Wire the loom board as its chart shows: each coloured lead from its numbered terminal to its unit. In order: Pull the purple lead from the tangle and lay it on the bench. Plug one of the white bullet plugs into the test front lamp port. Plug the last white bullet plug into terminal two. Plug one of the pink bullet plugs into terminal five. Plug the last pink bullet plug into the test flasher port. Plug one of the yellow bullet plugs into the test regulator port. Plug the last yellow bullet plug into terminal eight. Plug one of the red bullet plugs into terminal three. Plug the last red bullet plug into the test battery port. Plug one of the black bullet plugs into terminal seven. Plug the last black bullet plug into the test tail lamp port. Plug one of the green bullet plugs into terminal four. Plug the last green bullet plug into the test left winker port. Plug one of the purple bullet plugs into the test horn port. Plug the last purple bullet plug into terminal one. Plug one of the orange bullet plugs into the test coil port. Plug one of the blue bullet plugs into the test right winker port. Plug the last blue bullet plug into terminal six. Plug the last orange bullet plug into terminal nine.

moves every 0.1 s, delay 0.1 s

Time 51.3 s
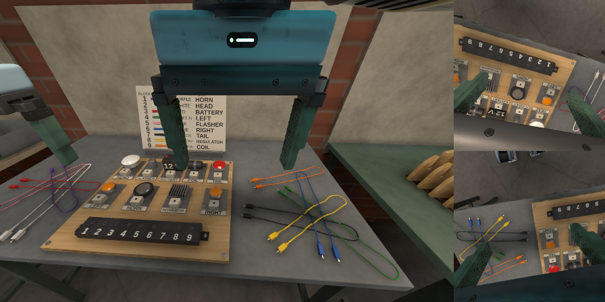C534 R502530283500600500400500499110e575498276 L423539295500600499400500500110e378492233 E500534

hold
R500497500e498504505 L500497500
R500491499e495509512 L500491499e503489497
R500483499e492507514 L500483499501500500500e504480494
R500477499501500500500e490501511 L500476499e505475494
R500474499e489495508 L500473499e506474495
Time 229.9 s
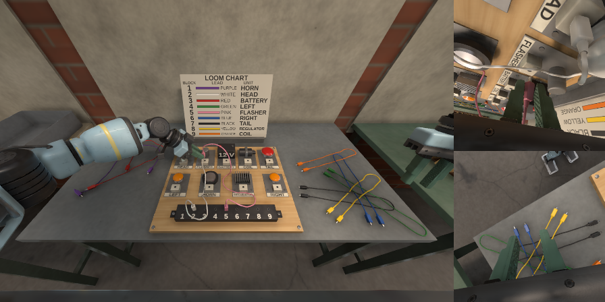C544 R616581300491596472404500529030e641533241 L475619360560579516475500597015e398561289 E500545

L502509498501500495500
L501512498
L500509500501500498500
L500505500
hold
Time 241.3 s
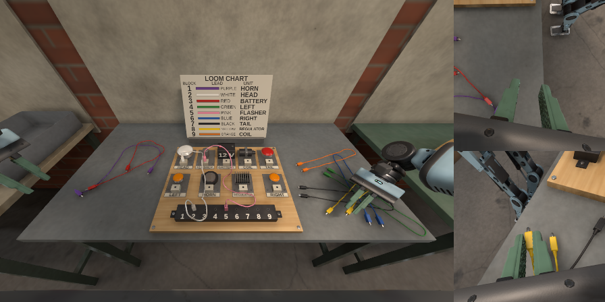C544 R598617301444570455437500578011e636549256 L384582300528596492472500404028e354542229 E500545

R507439508512490487500e505475488
R508441513515489484500
R509449515517489483500
R508456517519490483500
R508461519520490484500
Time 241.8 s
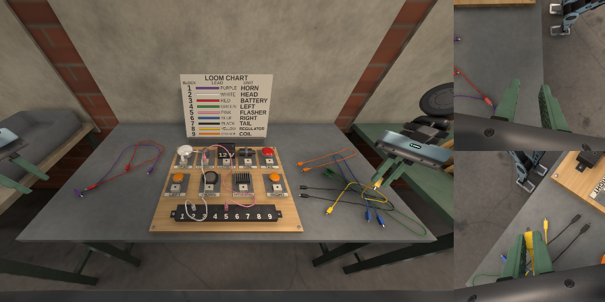C544 R603586306474592470423500564011e639537249 L384581300528596492472500404028e354542229 E500545

R508463519521490484500
R508463520522490485500
R508462521523490486500e501487491
R508461521523489487500
R507460520523490487500
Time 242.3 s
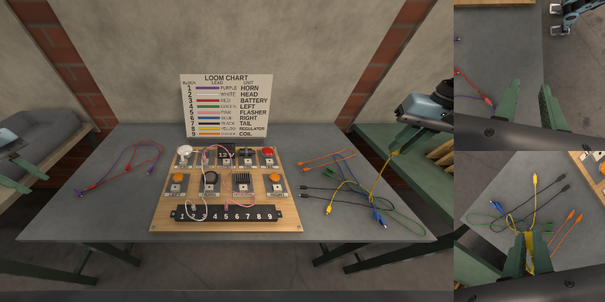C544 R607566317504600508413500549011e639530246 L384581300528596492472500404028e354542229 E500545

R506459520524490489500
R505457520525489490500
R505453519525488491500
R505449516524487492500
R505443514524486494500e504506491
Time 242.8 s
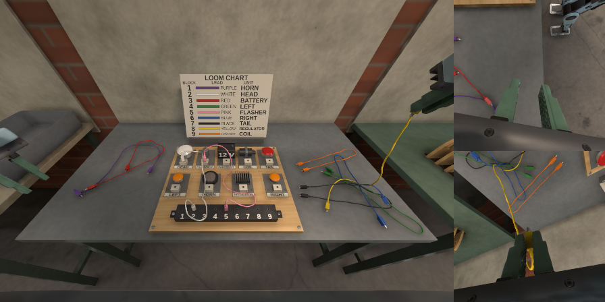C544 R610542327516584552404500530011e640528241 L384581300528596492472500404028e354542229 E500545

R504439512523485495500
R504436509522485497500
R503433506520484498500
R503431502518483499500
R503432499516483500500
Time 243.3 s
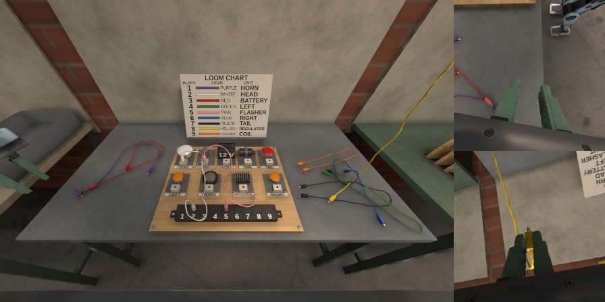C544 R612508332501556583400500501011e642529237 L384581300528596492472500404028e354542229 E500545

R503434496513483501500e494489512
R502433494511483502500e491484516
R501434492508483502500e486478521
R501435489507484502500e482471523
R502439489506485502500e477467524
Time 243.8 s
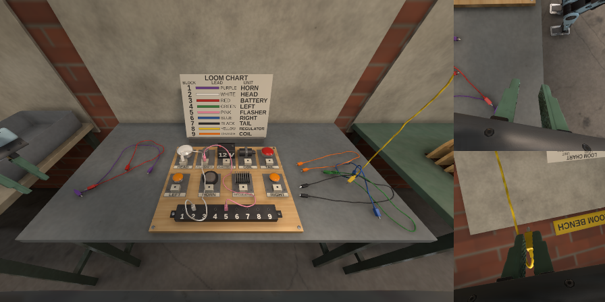C544 R613472329471538588405500469011e637521243 L384581300528596492472500404028e354542229 E500545

R502445490505486502500e473464521
R501461493503490501500
R500474495502494501500
R501488498
hold
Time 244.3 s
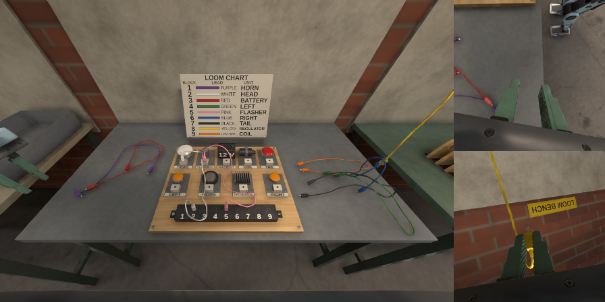C544 R614450325453531583413500451011e626504252 L384581300528596492472500404028e354542229 E500545

R501500500500500500500
hold
hold
hold
hold
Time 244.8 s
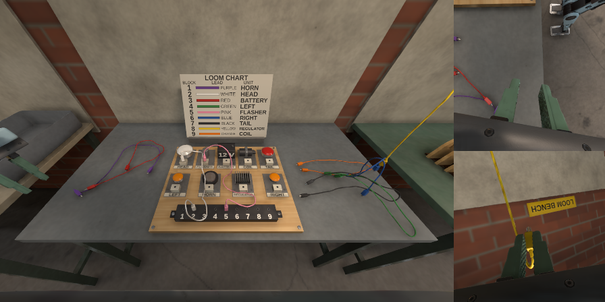C544 R614450325453531583413500451011e625503252 L384581300528596492472500404028e354542229 E500545

hold
hold
hold
hold
hold
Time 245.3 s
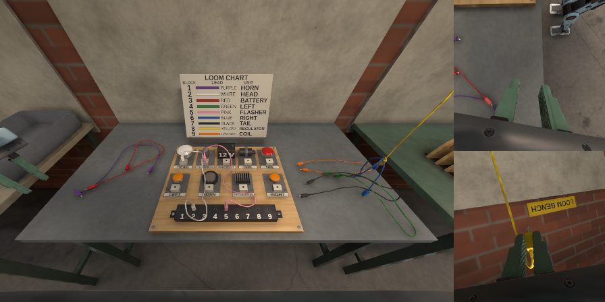C544 R614450325453531583413500451011e625503252 L384581300528596492472500404028e354542229 E500545

hold
hold
hold
R507497500503500502500
R515493500507500504500
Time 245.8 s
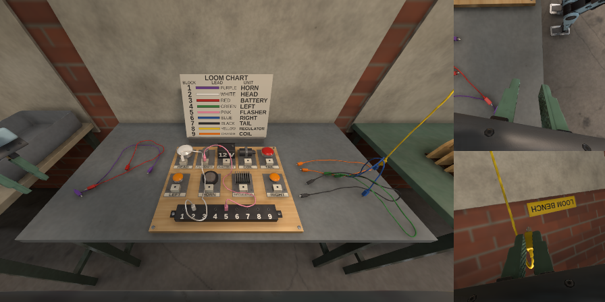C544 R614449325453531583413500451011e625503252 L384581300528596492472500404028e354542229 E500545

R526489501511500506500
R533486501515500508500
R536485500516500509500
R535485500516500509500
R527488500513501507500
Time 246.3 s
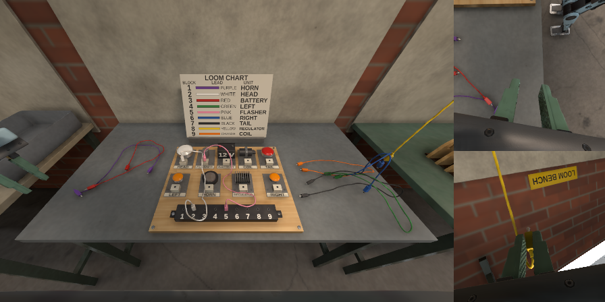C544 R629443325450505587413500450011e628507251 L384581300528596492472500404028e354542229 E500545

R518492500509501505500
R509495500
hold
hold
hold
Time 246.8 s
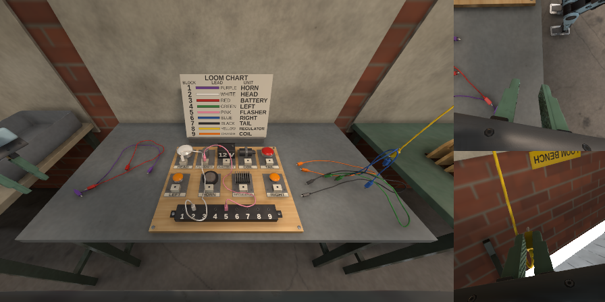C544 R636440325451492587413500451011e629508251 L384581300528596492472500404028e354542229 E500545

hold
hold
hold
hold
hold
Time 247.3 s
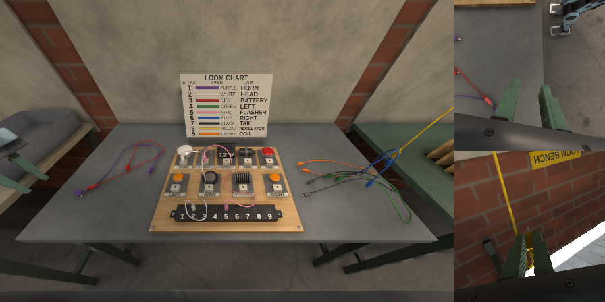C544 R636440325451493587413500451011e629508251 L384581300528596492472500404028e354542229 E500545

hold
hold
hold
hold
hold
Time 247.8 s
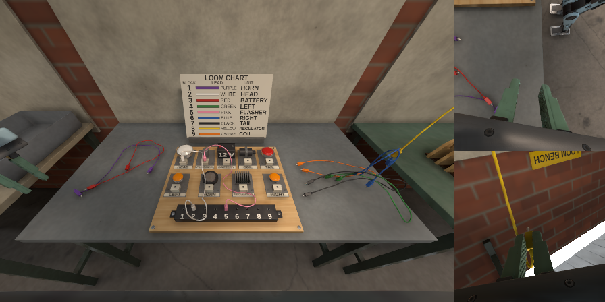C544 R636440325451493587413500451011e629508251 L384581300528596492472500404028e354542229 E500545

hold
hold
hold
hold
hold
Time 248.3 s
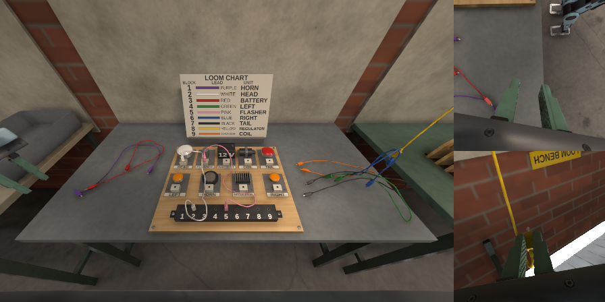C544 R636440325451493587413500451011e629508251 L384581300528596492472500404028e354542229 E500545

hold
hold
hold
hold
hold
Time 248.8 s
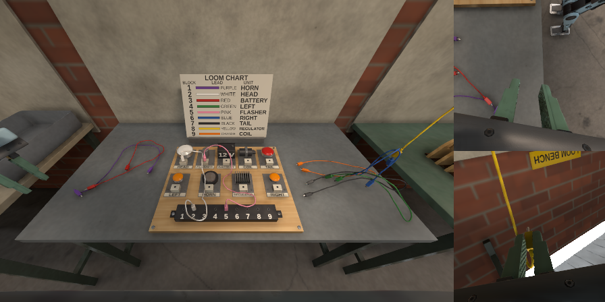C544 R636440325451493587413500451011e629508251 L384581300528596492472500404028e354542229 E500545

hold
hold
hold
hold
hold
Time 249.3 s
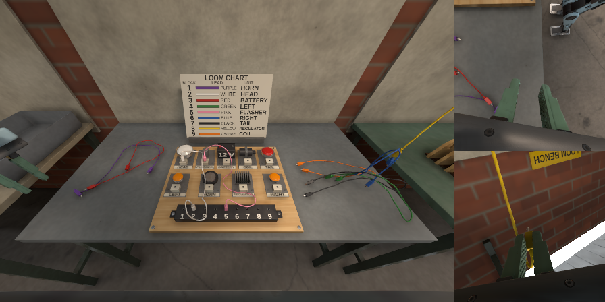C544 R636440325451493587413500451011e629508251 L384581300528596492472500404028e354542229 E500545

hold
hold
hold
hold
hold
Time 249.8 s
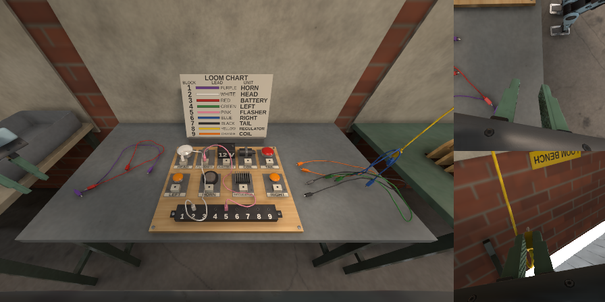C544 R636440325451493587413500451011e629508251 L384581300528596492472500404028e354542229 E500545

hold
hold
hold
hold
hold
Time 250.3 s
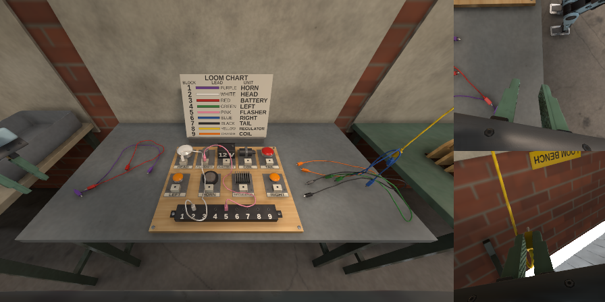C544 R636440325451493587413500451011e629508251 L384581300528596492472500404028e354542229 E500545

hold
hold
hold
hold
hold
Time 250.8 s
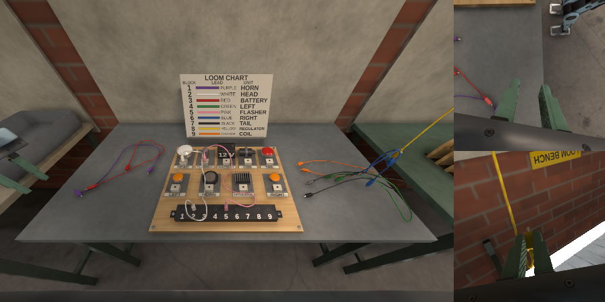C544 R636440325451493587413500451011e629508251 L384581300528596492472500404028e354542229 E500545

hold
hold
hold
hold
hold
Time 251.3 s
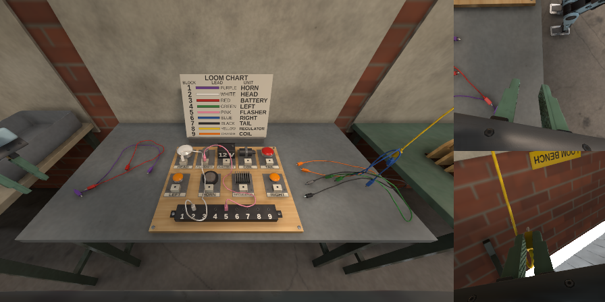C544 R636440325451493587413500451011e629508251 L384581300528596492472500404028e354542229 E500545

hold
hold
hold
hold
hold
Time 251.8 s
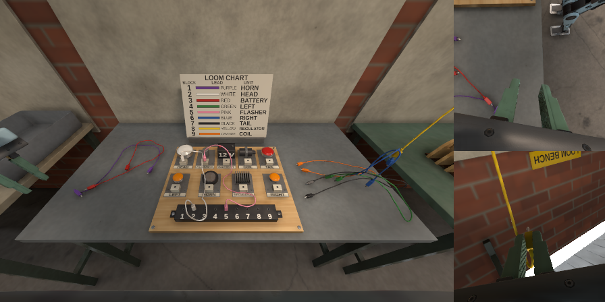C544 R636440325451493587413500451011e629508251 L384581300528596492472500404028e354542229 E500545

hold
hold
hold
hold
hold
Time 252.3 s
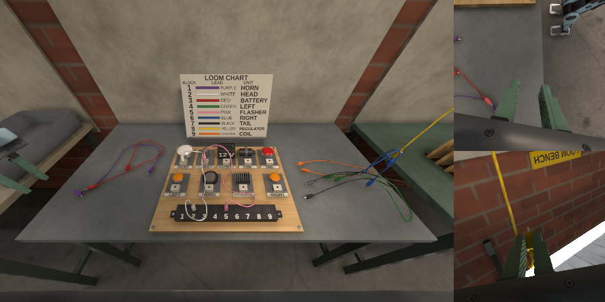C544 R636440325451493587413500451011e629508251 L384581300528596492472500404028e354542229 E500545

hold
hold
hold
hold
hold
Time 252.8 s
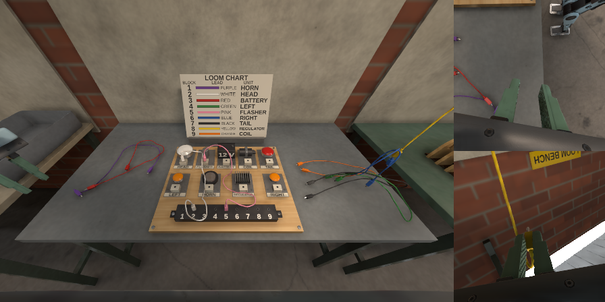C544 R636440325451493587413500451011e629508251 L384581300528596492472500404028e354542229 E500545

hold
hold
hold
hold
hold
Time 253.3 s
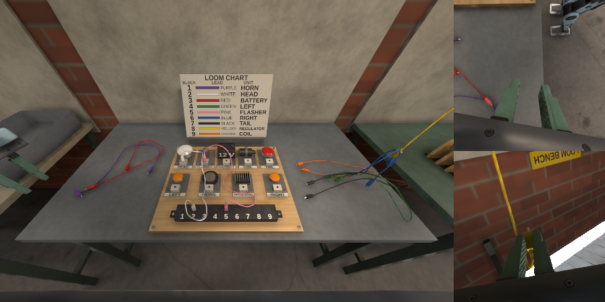C544 R636440325451493587413500451011e629508251 L384581300528596492472500404028e354542229 E500545

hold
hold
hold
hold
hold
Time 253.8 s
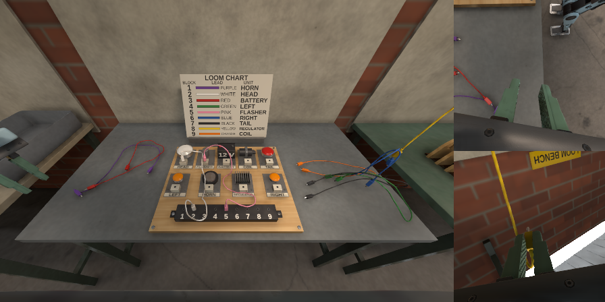C544 R636440325451493587413500451011e629508251 L384581300528596492472500404028e354542229 E500545

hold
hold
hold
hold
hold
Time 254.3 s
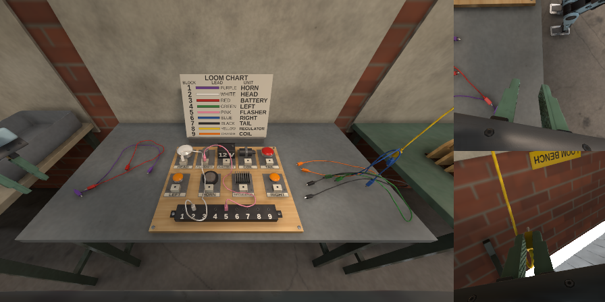C544 R636440325451493587413500451011e629508251 L384581300528596492472500404028e354542229 E500545

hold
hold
R491501505
R480502511
R470504518e504515506
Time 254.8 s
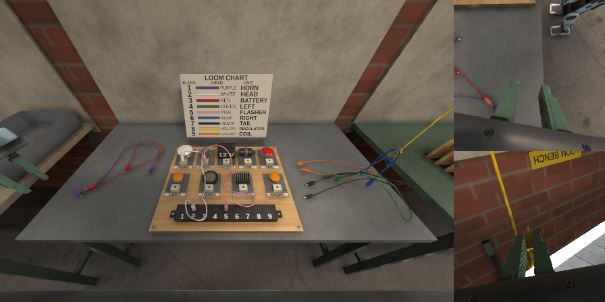C544 R633440326451493587413500451011e629509252 L384581300528596492472500404028e354542229 E500545

R466505520e504514505
R470505517
R477512513498499499500
R488552506486499492500
R498579500478500487500
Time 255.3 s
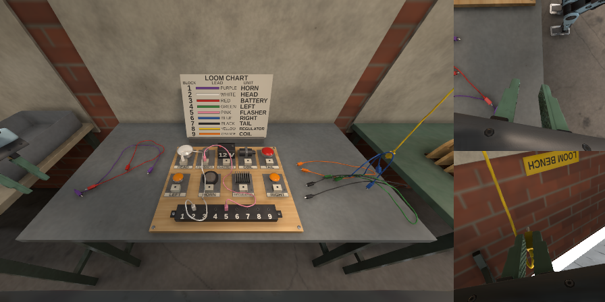C544 R619446335451496587413500451011e631516255 L384582300528596492472500404028e354542229 E500545

R503519499495500497500e505505494
R501448501514499508500
R497485499503500501500
R498552499485501491500
R504516500497501499500
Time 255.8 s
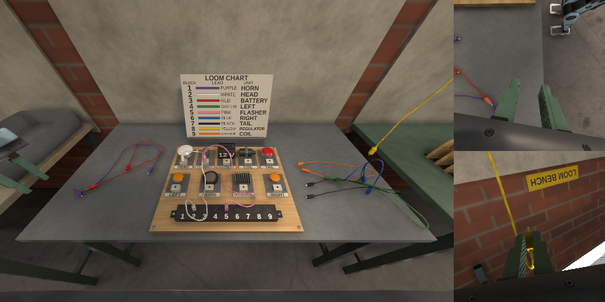C544 R619456335451508587413501451011e633518253 L384582300529595492472500404028e355542229 E500545

R503449501515499509500e489482509
R498486499503499501500
R497551498485501491500
R503515500496501498500
R503441501517499510500e486479512
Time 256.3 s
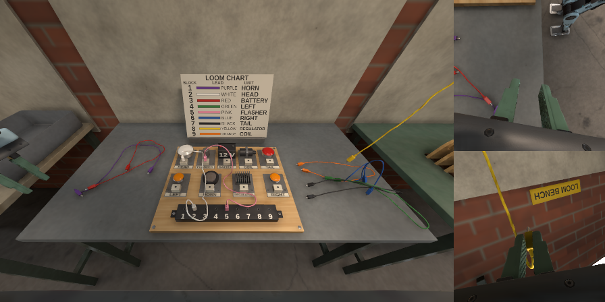C544 R619462335452514587412500452011e635521251 L384582300528595492472500404028e354542229 E500545

R498436501518499510500
R496474501
hold
hold
hold
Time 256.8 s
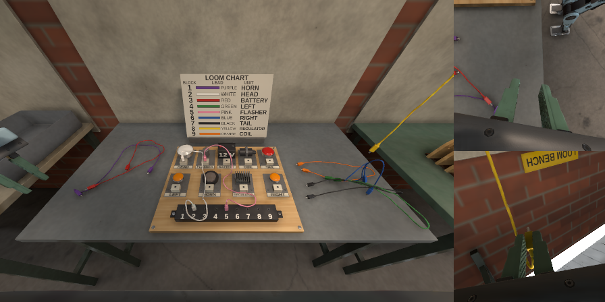C544 R619442335451492587413500451011e630515255 L384581300528596492472500404028e354542229 E500545

hold
hold
hold
hold
hold
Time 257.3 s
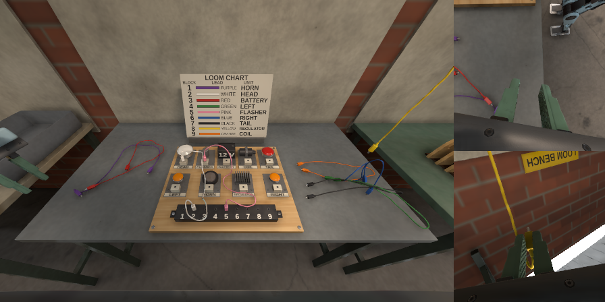C544 R619442335451492587413500451011e630515255 L384581300528596492472500404028e354542229 E500545

hold
hold
hold
hold
hold
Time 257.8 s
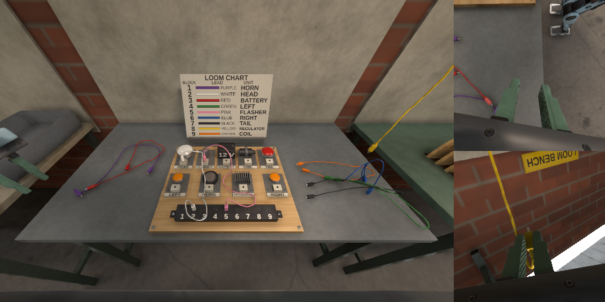C544 R619442335451492587413500451011e630515255 L384581300528596492472500404028e354542229 E500545

hold
hold
hold
hold
hold
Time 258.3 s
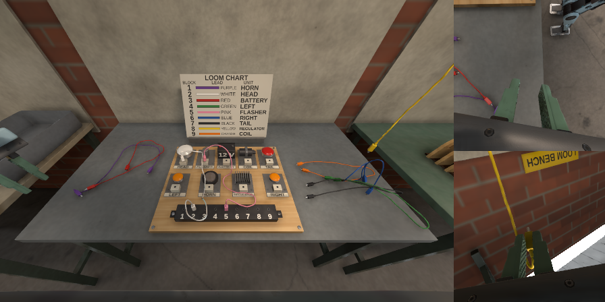C544 R619442335451492587413500451011e630515255 L384581300528596492472500404028e354542229 E500545

R500501499
R501509494500501500500
R503520488499501500500
R506536478498502499500
R506548471497502498500
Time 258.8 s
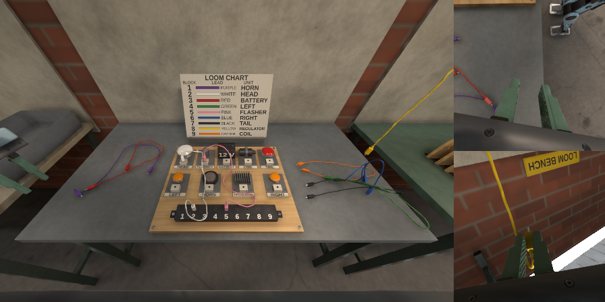C544 R619448331452493587412500452011e633520252 L384581300528596492472500404028e354542229 E500545

R503554468496502498500
R495556468495502497500
R481556474492503496500
R466552482489504495500
R452542493487503494500
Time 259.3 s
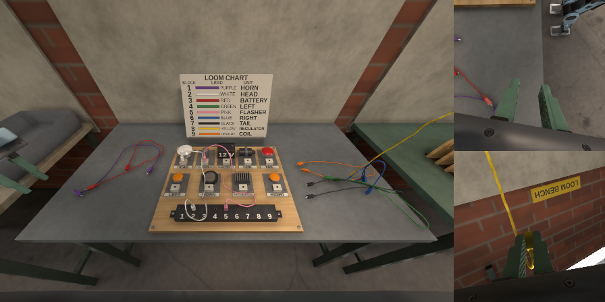C544 R615477316458504591409500458011e645538226 L384581300528596492472500404028e354542229 E500545

R443532502486503494500
R439526507485504494500e494489535
R438524508485504494500e490482544
R438524507486504494500e485478548
R441527506486505495500
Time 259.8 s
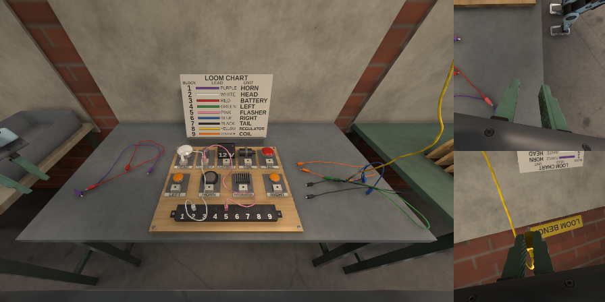C544 R585494318466532588407500464011e643535235 L384581300528596492472500404028e354543229 E500545

R442531506486505496500
R445535506487506496500
R448541506488507496500
R452545505489507497500e470487539
R456549505490508498500e471491535
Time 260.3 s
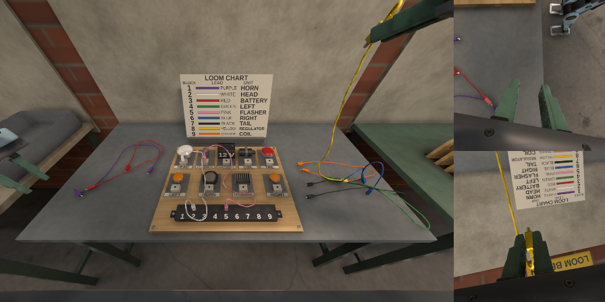C544 R555513321480555581403500476011e631526260 L384581300528596492472500404028e354542229 E500545

R461552504491509498500
R465556503492509499500
R468558503493509500500
R472559503494509500500e470512529
R475561502494510500500e470515526
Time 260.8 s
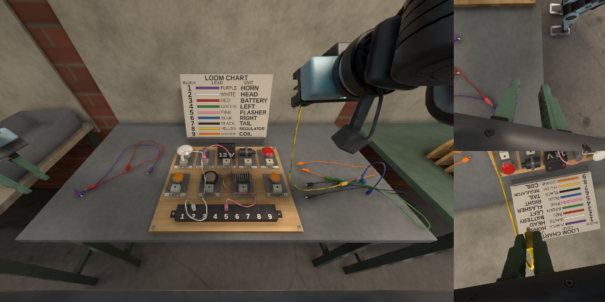C544 R536542323494567574400500492011e615526278 L384581300528596492472500404028e354542229 E500545

R478561502495510500500
R479561502496510500500
R479563502496510500500
R479563502496510500500e467530518
R480562501496510501500e469531514
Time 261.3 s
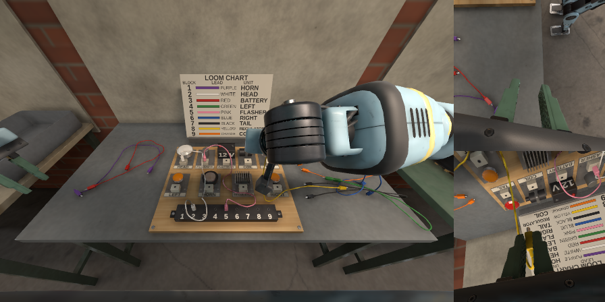C544 R524575324508573568401500511011e598538292 L384581300528596492472500404028e354542229 E500545

R482561501496509501500e472533510
R487553500497506501500e480531505
R492545500497504501500e487525502
R495541500498503501500e492523500
R497538500498502501500e494520499
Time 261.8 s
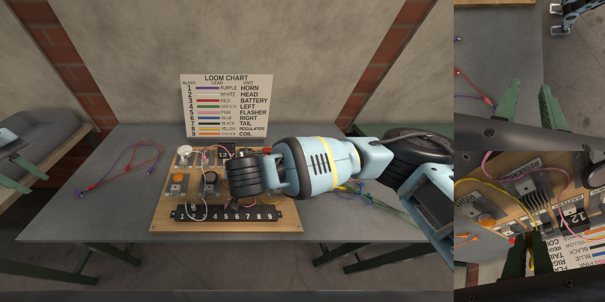C544 R516604325516578561403500525011e585554296 L384581300528596492472500404028e354542229 E500545

R499533500e496519497
R500526499499501500500e498515498
R500514499
hold
hold
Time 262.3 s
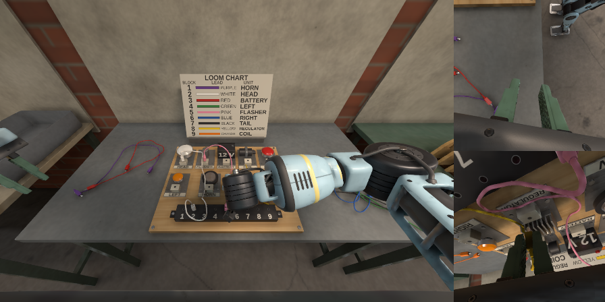C544 R516617324517579560404500527011e583562296 L384581300528596492472500404028e354542229 E500545

hold
hold
hold
hold
hold
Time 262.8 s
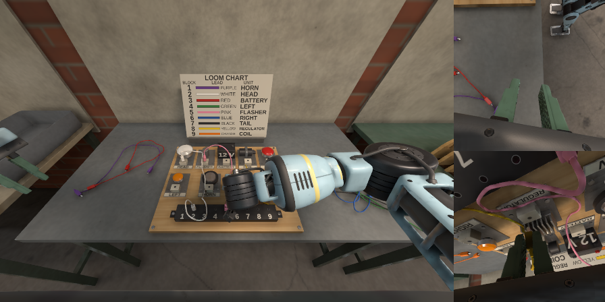C544 R516617324517579560404500527011e583562296 L384581300528596492472500404028e354542229 E500545

hold
hold
hold
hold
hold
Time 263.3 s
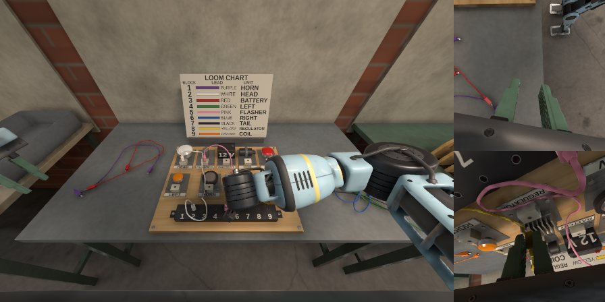C544 R516617324517579560404500527011e583562296 L384581300528596492472500404028e354542229 E500545

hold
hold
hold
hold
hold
